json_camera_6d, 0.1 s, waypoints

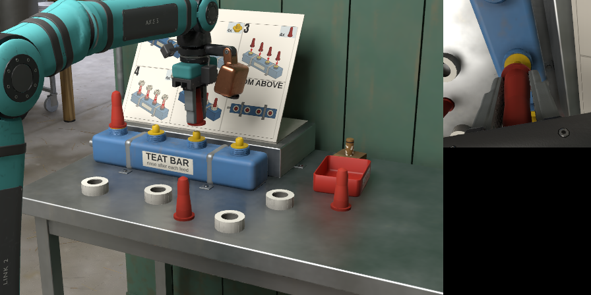R -56 -69 1567, 1 94 33, 50 -29 82, 29. Camera 583, -1 -95 -32
{"arm": {"position": [-0.056, -0.069, 1.567], "rotation": [-0.867, -0.156, 0.474, 0.499, -0.289, 0.817], "gripper": 0.029}}

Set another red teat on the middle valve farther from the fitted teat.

{"arm": {"position": [-0.056, -0.057, 1.572], "rotation": [-0.873, -0.148, 0.464, 0.487, -0.291, 0.824], "gripper": 0.028}}
